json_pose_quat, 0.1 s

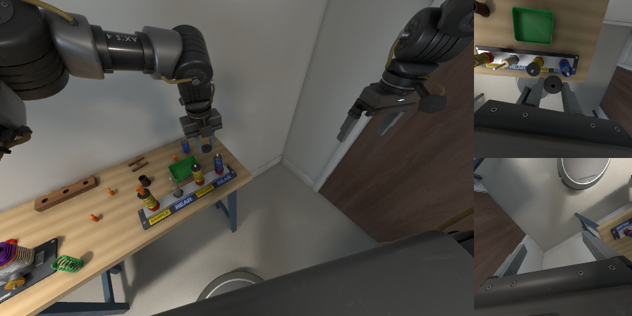R 375 -416 304, 0 0 -100, 0 100 0, 110. L 533 -10 196, 0 0 -100, 24 -97 0, 34. Base. Camera 126 -19 585, 64 -15 -75, -23 -97 0
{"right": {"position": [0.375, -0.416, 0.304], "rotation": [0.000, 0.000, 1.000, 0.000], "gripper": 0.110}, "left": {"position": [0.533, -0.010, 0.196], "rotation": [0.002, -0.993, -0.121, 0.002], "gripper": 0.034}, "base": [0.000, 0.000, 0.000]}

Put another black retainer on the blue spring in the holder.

{"left": {"position": [0.548, -0.042, 0.175], "rotation": [0.000, -0.993, -0.121, -0.002], "gripper": 0.000}}
